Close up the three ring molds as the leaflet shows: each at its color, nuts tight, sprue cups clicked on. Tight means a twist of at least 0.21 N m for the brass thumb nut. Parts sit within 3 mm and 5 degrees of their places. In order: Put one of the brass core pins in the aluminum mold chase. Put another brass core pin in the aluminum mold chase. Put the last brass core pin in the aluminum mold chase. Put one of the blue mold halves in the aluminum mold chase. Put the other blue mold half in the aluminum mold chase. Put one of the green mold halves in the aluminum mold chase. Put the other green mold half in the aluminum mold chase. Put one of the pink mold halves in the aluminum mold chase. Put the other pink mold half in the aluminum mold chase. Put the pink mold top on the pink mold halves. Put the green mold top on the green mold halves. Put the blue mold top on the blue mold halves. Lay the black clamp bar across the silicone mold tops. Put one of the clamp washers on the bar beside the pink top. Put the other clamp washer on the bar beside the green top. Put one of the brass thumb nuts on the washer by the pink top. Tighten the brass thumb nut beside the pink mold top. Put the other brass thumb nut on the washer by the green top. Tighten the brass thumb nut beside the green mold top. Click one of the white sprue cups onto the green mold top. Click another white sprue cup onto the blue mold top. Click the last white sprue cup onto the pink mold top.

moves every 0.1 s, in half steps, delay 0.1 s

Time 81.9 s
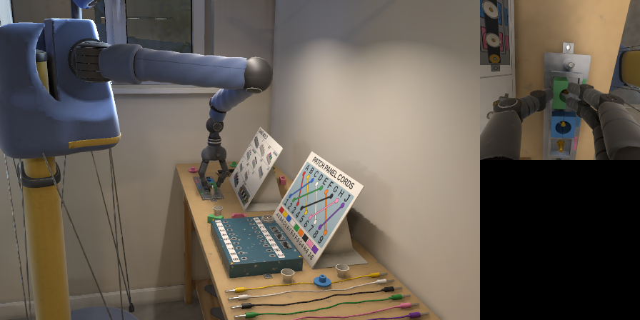C517 R471673733498600499402498480022t500478676i515521678m485521678e507543642

R496506500
R498506500
R498504502
hold
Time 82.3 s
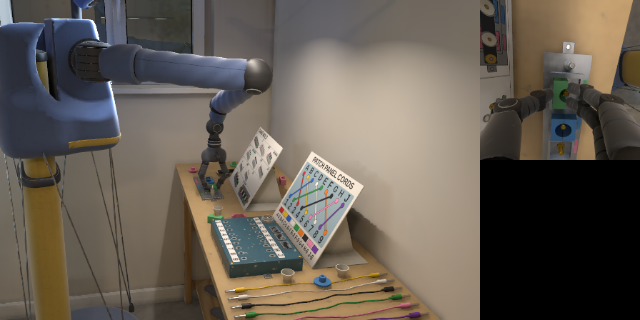C517 R471674732498600499402497480022t500478676i515521678m485521678e507544642

hold
Rt500506498i500495498m500494498
Rt500502499i500498499m500498499
R496498500t500499500i500501500m500501500
Rt500498500i500502500m500502500
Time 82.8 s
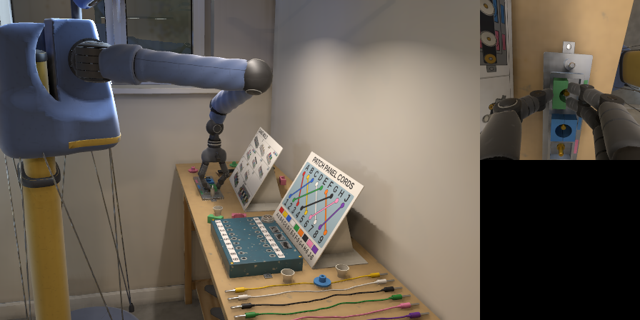C517 R471674733498600499402498480023t500477676i515522678m485522678e507545642

Ri500502500m500502500
hold
R498496502
R498486502
R498474500t500496500i500504500m500505500
R496466490t500487500i500513500m500513500
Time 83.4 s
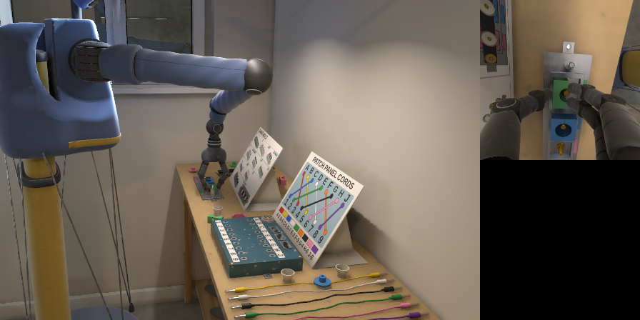C517 R471674733498600499402498480027t500475676i515524678m485524678e507544642

R495466476t500484500i500516500m500516500
R495466458500504500500
R494468440502506500500t500493500m500507500
R496476422502510500500
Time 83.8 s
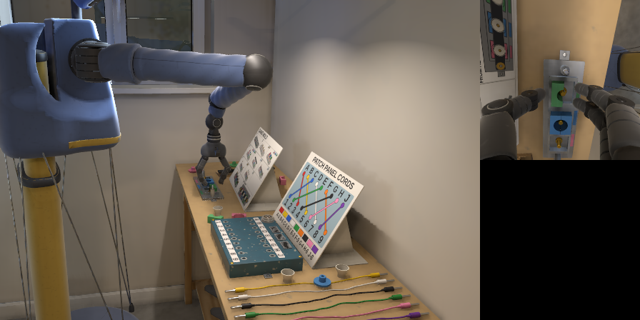C517 R470667727498600500402498481055t500461676i515538678m485538678e506540635

R501482408504514500500
R505490400504516500500e460488365
R505496394504516500500e448490361
R507500394504514500500e436500358
